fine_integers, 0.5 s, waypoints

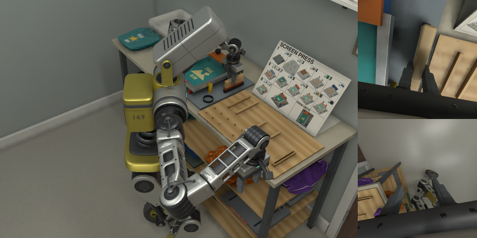R 298 -389 1056, 0 0 -100, -83 -56 0, 60. L 371 432 873, 2 1 -100, 55 -83 1, 20. Base. Camera 52 -1179 2051, 2 75 -66, 100 -3 -1
29831,-38871,105581,27693,-14782,-43,5978,37115,43241,87254,-30069,-9040,-378,1958,0,0,0

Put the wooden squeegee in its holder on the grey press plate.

29835,-38883,105577,27692,-14783,-44,5978,37168,43276,86535,-30105,-9066,-109,805,-1,-2,2
